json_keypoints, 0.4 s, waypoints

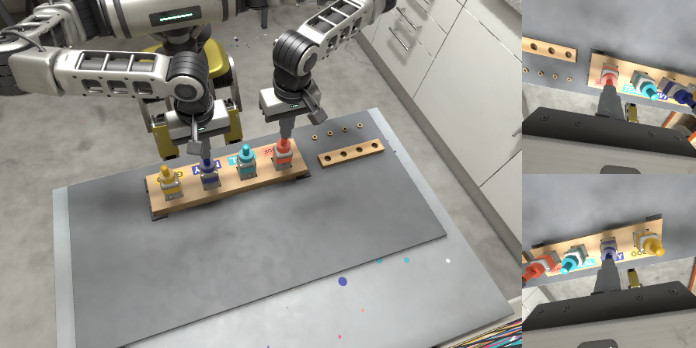R 431 -19 159, 0 1 -100, 1 -100 -1, 0. L 429 162 159, 0 0 -100, 1 -100 0, 0. Base. Camera 869 -47 763, -50 18 -85, 31 95 2
{"right": {"points": [431.6, -19.8, 278.6, 430.9, -8.8, 158.7, 431.2, -28.8, 158.6]}, "left": {"points": [429.5, 162.3, 279.2, 429.5, 152.1, 159.2, 429.3, 172.1, 159.2]}, "base": [0.0, 0.0, 0.000]}

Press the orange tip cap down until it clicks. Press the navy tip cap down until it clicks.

{"right": {"points": [431.5, -19.4, 260.7, 430.8, -8.4, 140.7, 431.1, -28.5, 140.6]}, "left": {"points": [429.4, 162.4, 261.2, 429.3, 152.1, 141.2, 429.2, 172.3, 141.1]}}
